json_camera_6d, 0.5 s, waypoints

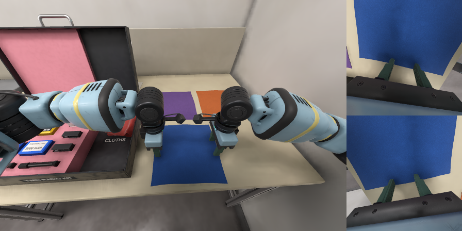R 159 116 447, 0 70 71, -3 -71 70, 52. L -58 118 442, 0 70 71, 4 71 -70, 52. Base. Head 0 45. Camera 423, 0 -71 -71
{"right": {"position": [0.159, 0.116, 0.447], "rotation": [-1.000, 0.018, -0.022, -0.028, -0.712, 0.702], "gripper": 0.052}, "left": {"position": [-0.058, 0.118, 0.442], "rotation": [0.999, -0.029, 0.028, 0.040, 0.714, -0.699], "gripper": 0.052}, "base": [0.000, 0.000, 0.000], "head": [0.000, 0.787]}

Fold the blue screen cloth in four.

{"right": {"position": [0.160, 0.124, 0.454], "rotation": [-1.000, 0.012, -0.028, -0.028, -0.712, 0.702], "gripper": 0.052}, "left": {"position": [-0.057, 0.127, 0.451], "rotation": [0.999, -0.029, 0.028, 0.040, 0.715, -0.698], "gripper": 0.052}, "base": [0.000, 0.000, 0.000], "head": [0.000, 0.787]}
